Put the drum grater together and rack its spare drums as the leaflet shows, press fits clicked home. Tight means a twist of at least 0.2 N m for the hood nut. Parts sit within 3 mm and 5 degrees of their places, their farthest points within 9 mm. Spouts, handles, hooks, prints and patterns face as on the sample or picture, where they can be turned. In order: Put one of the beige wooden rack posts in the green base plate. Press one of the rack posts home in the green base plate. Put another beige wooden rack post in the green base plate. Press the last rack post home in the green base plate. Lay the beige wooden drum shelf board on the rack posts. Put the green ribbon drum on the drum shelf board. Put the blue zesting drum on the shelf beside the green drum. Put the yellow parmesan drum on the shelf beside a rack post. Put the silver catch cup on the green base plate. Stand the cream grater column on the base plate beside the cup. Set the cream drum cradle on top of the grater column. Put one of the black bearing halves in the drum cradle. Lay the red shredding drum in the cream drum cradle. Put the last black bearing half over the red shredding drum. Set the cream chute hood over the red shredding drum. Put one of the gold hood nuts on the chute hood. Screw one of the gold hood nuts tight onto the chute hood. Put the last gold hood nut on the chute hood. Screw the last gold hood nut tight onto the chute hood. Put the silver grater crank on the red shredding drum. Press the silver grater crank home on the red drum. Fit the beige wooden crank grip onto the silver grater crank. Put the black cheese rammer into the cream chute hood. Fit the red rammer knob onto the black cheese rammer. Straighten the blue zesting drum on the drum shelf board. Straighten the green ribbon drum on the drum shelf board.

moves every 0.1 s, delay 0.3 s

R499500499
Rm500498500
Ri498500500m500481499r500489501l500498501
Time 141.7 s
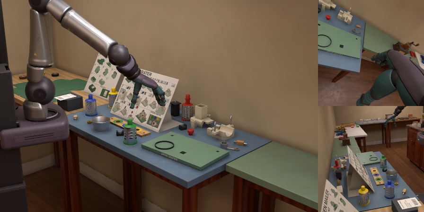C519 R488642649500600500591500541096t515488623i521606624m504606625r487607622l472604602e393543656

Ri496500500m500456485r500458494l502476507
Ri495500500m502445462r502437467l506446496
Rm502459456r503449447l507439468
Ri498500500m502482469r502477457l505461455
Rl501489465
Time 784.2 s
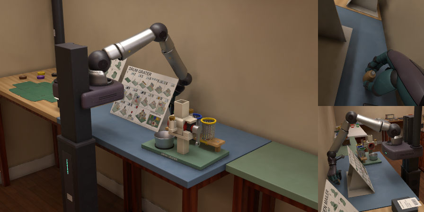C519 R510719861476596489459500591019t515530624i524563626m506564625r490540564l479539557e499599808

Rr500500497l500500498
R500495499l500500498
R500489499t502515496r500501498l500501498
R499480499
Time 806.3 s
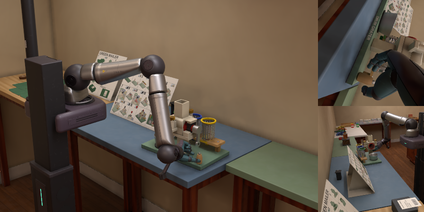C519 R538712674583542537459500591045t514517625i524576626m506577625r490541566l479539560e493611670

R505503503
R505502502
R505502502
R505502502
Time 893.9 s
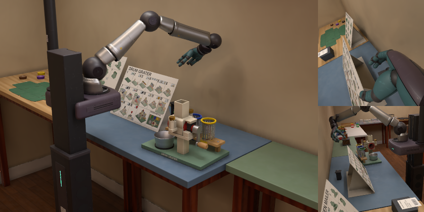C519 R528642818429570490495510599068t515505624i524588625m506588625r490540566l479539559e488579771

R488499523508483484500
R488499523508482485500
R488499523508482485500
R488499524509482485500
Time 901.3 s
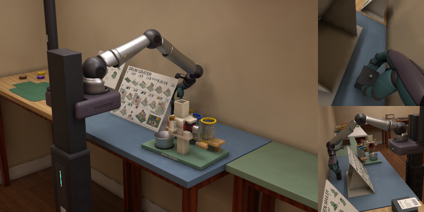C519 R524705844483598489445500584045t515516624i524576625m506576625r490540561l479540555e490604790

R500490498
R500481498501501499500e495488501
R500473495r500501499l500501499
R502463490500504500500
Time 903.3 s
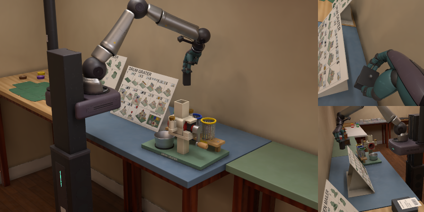C519 R538644804480598499493499600045t515516624i524576625m506576625r490542556l478542551e472560762

R499478453500512501500
R493489446500513501500e483487485
R489496439500514500500e481487484
R487500433500515500500
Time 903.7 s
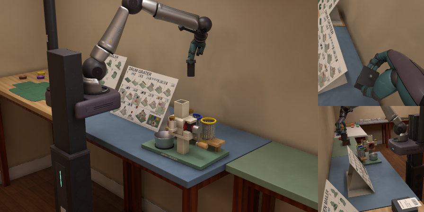C519 R541630790481598503509499600045t515516624i524576625m506576625r490542556l478542551e467556755

R485502430500515500500
R485502429500516500500
R485502430499515500500
R485501430499516500500
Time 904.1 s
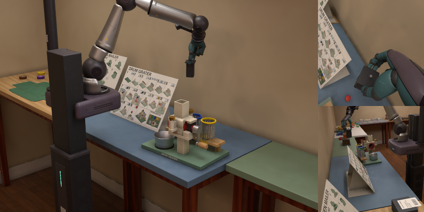C519 R538629771481598506525499597045t515516624i524576625m506576625r490542556l478542551e461551750

R485501430499515500500
R484501429500516500500
R484502429500515500500
R484502429500515500500
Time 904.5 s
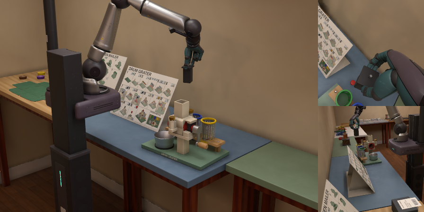C519 R534629748482598509542499591045t515516624i524575625m506576625r490542556l478542551e457549744

R485502431500515500500
R486504436500514501500e510504488
R488506445500512501500
R491510459500509500500
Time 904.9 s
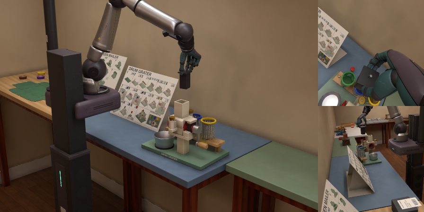C519 R529630725484598512557499582045t515516624i524575625m506576625r490542556l478542551e456549739

R494512473499506500500
R496512486t502523496m500490498r500501499
R498509495
R499506499
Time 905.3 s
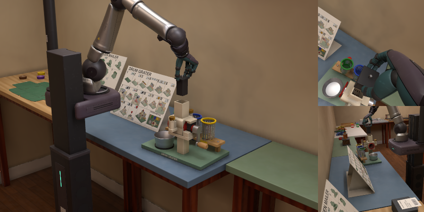C519 R525633708486598515567499574045t515516624i524575625m506576625r490542556l478542551e460550735

R499502500
hold
hold
hold
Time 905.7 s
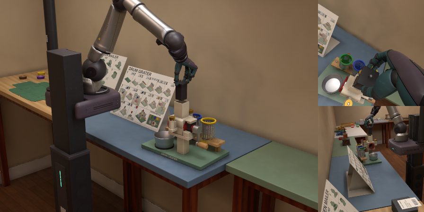C519 R525636706486598514569500573045t515516624i524576625m507576625r490543556l478542551e461551735

hold
R499499501
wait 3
R499499500502501500500
R499500498505501500500
R500500495509501500500
R501501493512502500500
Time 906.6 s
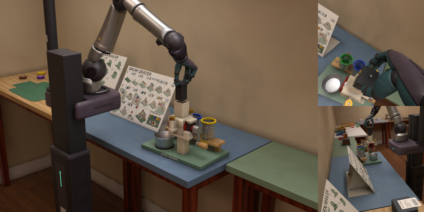C519 R525636706486598514569499573045t515516624i524576625m507576625r490543556l478542551e461551735

R501502493513502500500
R501503495
R500505498
R499506500502500500500
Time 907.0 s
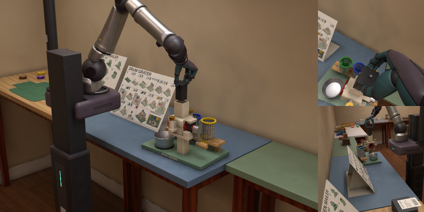C519 R525636704486596526570491571045t515516624i524576625m507576625r490543556l478542551e465553731

R499505498
R499503495
R499501494
R499501498497500499500
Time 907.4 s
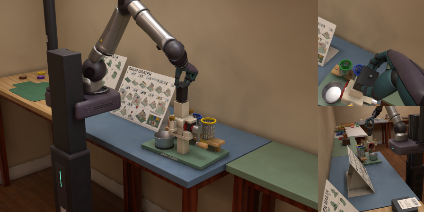C519 R525638704486594530570488570045t515516624i524576625m507576625r490543556l478542551e468555729

R499502503494500499500
R498503506492500500500
R498503508491500500500
R498504507492500500500
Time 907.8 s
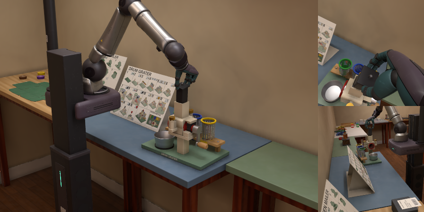C519 R526639703487595528570489570045t515516624i524576625m507576626r490543556l478542551e468555729

R499504507492500500500
R498504506494500500500
R499505505495500500500t503522495m499488497
R498505505496500500500
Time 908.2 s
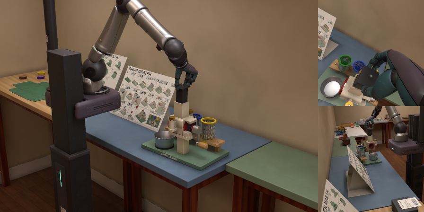C519 R525640705487597519570496571045t515516624i524576625m507576626r490543556l478542551e465553732

R498505504497500500500
R498504504497500500500
R499502502
hold
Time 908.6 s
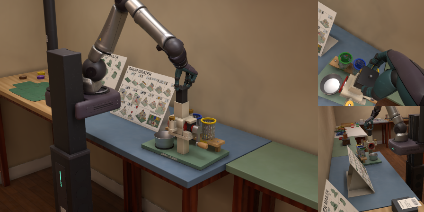C519 R525642706486598514570499571045t515516624i524576625m506576626r490543556l478542551e463552734

hold
R499504500
R499509500
R499517500
R499521500
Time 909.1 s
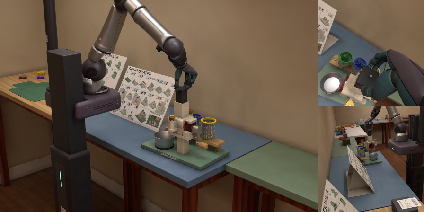C519 R525643707486598513570501571045t516516624i524576625m506576626r490543556l478542551e463552735

R499524500500500499500
R500525500e515508498
R499523500
R499518500
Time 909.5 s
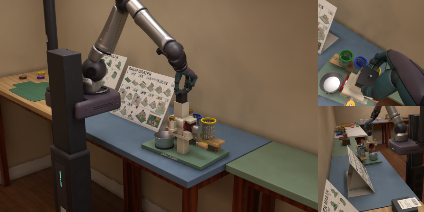C519 R525648707486598513570501571045t516516624i524576625m506576626r490543556l478542551e466553734

R499513500
R499508500
hold
hold
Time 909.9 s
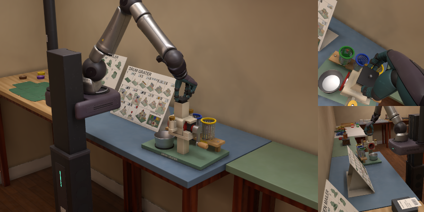C519 R526656707487598513570500571045t516516624i524576625m506576626r490543556l478542551e470555733

hold
Rt500512499i499494500m500495499
Rt501500500i500499500m500499500
Rt500498500i500502500m500502500
Rt500496500i500504500m500504500
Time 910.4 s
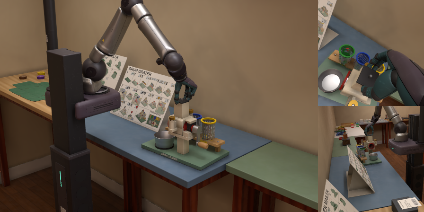C519 R526657707487598513570500571046t516515624i524576626m506576626r490543556l478542551e470556733

Rt500492500i500509500m500510500r500499502l500499502
Rt499493500r500497503l500499504
Rt499496500m500505500r500498506l500499503
Rt499500500i500501500r500499504l501498503
Rl501498503
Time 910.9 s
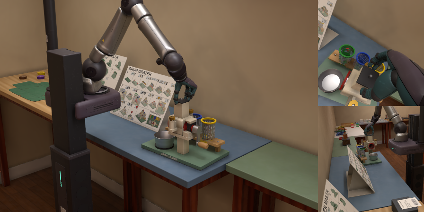C519 R526657707487598513570500571062t516508625i524584625m506585626r490541558l478541553e470556733

Rt500501500r500500502l501499503
R499497500r500500502
R500494499r500500502l501500502
R501487499r500500502l500500502
R503480499500499500500r500500502
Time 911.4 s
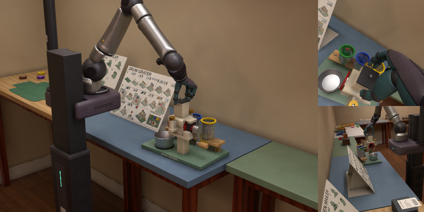C519 R526657707487598513570500571063t515508624i524585625m506586626r490540562l479539557e470556733

R505474505500496499500r500500502
R507472515500492499500
R508473530500487498500
R510477544500482498500
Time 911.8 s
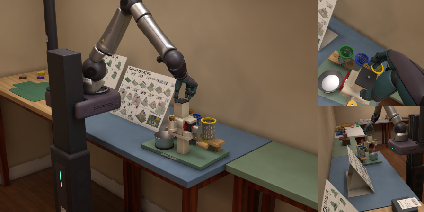C519 R526653707487598513570500572063t515508624i524585625m506586626r490540565l478539559e468554734

R511480554500478497500
R511482559500477497500
R510485557500477497500
R508491552500478497500
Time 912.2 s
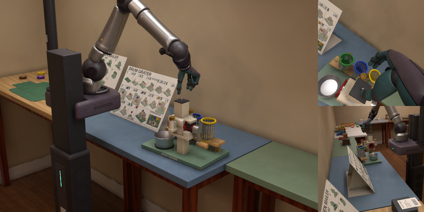C519 R529645716487599511558499581063t515508624i524585625m506586626r490540566l478539560e465552737

R507503543500479497500e509505512
R505519535501480497500e517510511
R505534530501480497500
R504546528501479497500
